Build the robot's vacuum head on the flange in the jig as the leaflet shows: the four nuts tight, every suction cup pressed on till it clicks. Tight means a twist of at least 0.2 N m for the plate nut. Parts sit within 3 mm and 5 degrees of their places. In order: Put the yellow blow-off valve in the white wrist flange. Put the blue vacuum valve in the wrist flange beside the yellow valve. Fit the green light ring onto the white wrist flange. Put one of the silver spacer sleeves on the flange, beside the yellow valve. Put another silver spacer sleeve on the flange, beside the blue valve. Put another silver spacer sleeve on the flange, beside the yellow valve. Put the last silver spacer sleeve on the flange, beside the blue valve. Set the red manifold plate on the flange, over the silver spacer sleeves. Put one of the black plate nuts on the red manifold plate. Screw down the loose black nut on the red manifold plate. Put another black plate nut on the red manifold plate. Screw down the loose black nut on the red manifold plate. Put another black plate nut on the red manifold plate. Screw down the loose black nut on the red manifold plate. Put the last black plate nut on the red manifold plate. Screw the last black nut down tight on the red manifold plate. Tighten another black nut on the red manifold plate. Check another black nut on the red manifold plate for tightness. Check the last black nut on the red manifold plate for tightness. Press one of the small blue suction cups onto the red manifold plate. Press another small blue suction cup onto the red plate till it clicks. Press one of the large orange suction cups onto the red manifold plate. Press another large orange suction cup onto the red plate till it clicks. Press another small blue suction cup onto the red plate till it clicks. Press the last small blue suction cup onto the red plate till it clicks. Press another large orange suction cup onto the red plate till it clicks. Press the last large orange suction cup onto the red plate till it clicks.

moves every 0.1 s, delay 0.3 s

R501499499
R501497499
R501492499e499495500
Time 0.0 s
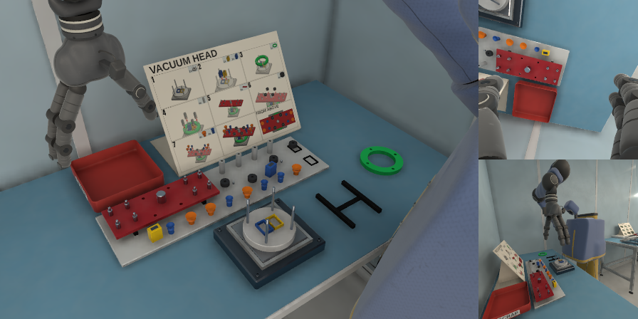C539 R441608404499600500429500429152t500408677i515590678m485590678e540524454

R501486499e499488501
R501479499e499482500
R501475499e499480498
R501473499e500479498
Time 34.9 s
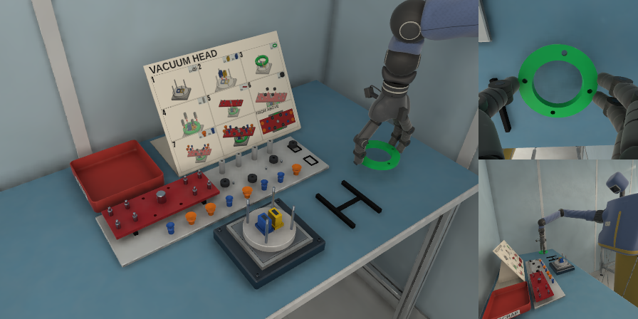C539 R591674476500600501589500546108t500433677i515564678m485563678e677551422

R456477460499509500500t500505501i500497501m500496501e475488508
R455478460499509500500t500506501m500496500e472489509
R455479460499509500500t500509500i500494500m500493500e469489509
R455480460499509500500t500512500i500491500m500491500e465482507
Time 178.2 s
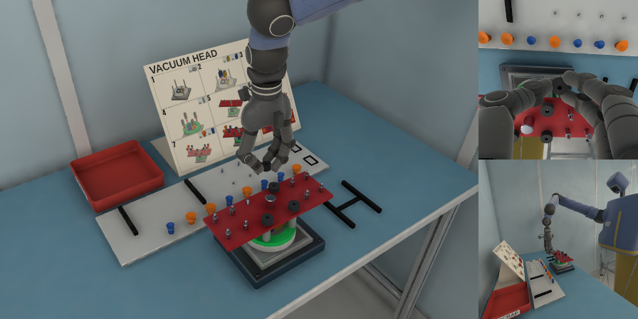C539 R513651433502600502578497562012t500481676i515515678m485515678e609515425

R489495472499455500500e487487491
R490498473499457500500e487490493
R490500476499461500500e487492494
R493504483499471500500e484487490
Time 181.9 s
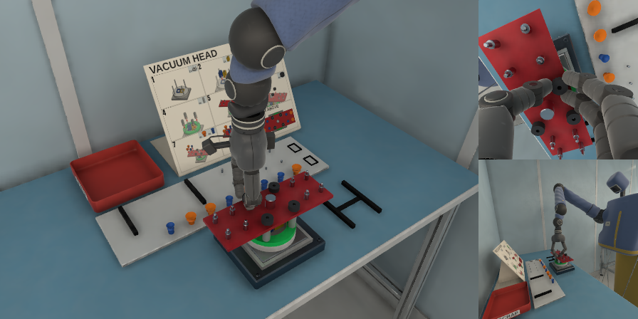C539 R504654411501600504491497600012t500481676i515515678m485515678e590501414

Rt500499500i500502500m500501500
Rt500497500i500503500m500503500
Rt500496500i500504500m500503500
Rt500494500i500507500m500508500
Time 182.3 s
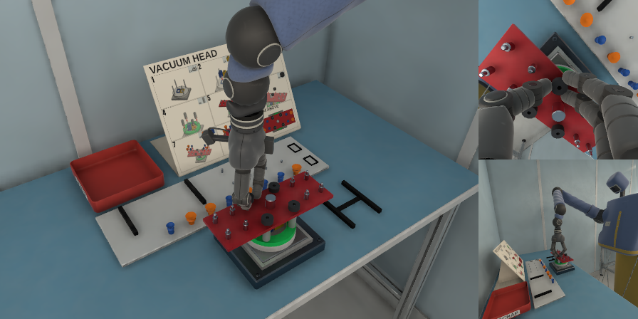C539 R504654411501600503524497597013t500480676i515515678m485515678e593507419

Rt500497500i500507500
hold
Ri500502500
hold
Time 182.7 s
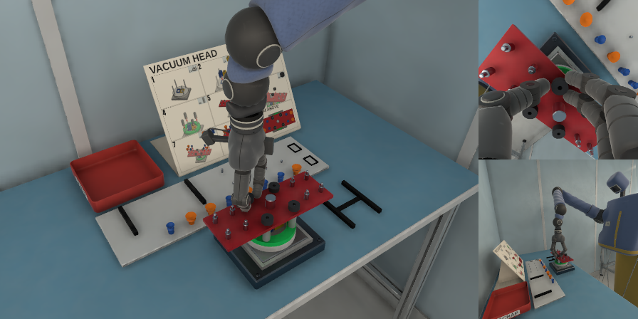C539 R504654411501600503524496597022t500476676i515520678m485520678e593507419

R499498500499492500500
R499498502498476500500
R500498503498464500500
R500498503498463500500
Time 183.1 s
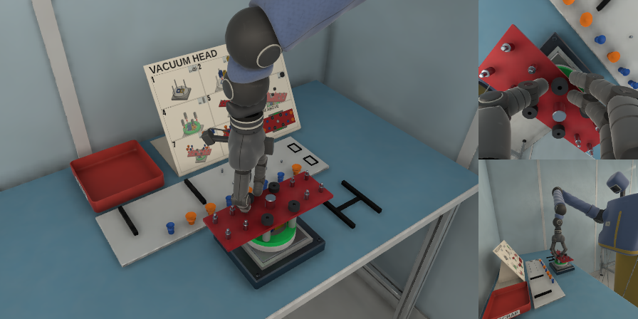C539 R504654411501600503523497597028t500474676i515525678m485525678e593507419

R494498504498471501500e495496497
R483499507499486501500
R477499512500496500500
R482499518
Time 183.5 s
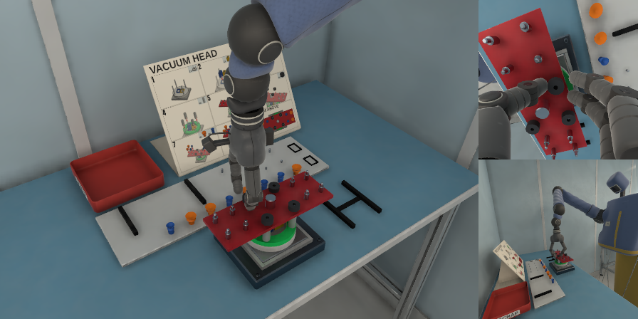C539 R503654412501600501475500597030t500473677i515525678m485525678e593505418

R494499521t500508499e494498497
R510499518t500507499e501486491
R521498509t500504499e508483490
R527497498t500499500e516489496
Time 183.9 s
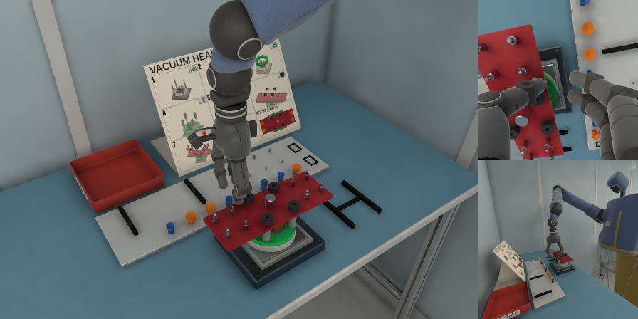C539 R496654418501600500467500594031t500471677i515525678m485525678e587505417

R524498488e518495500
R517500481t500494502e511498501
R504500479t500493502
R489499481t500494501
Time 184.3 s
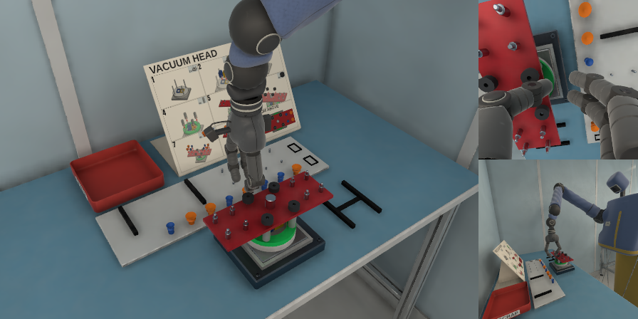C539 R505653422500600500467500594022t500480675i515525678m485525678e591499413

R479499488
R473499498t500499500
R475499508
R482499517t500506499
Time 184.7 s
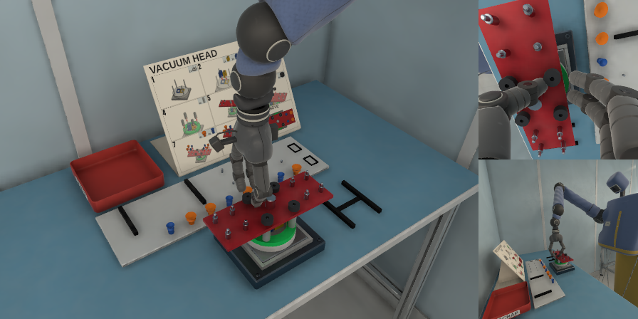C539 R505654414500600500467500594031t500471677i515525678m485525678e592498413

R495499520t500507499
R510499518t500508498e509502503
R522499510e517499503
R527498499e522498503
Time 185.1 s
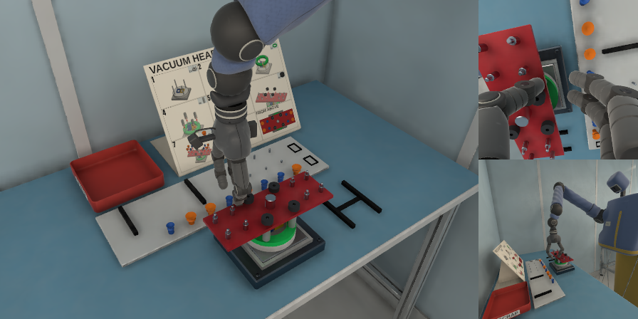C539 R496654418501600500467500594033t500470677i515525678m485525678e584500412

R525499489t500497501e519498502
R517500481t500494502e511498501
R504500478t500493503
R489499480t500493503
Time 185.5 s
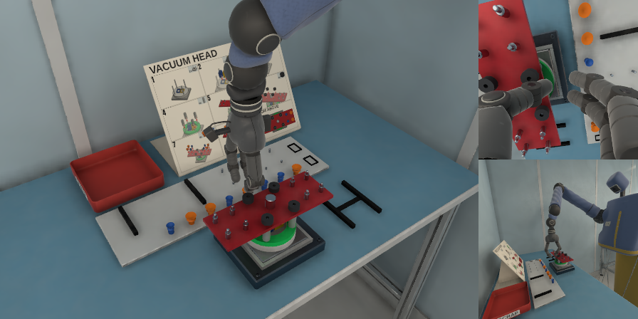C539 R504653422500600500467500595022t500480674i515525678m485525678e590499413

R479499488t500495501
R473499499t500498500
R475499509t500502499
R483499517t500505499
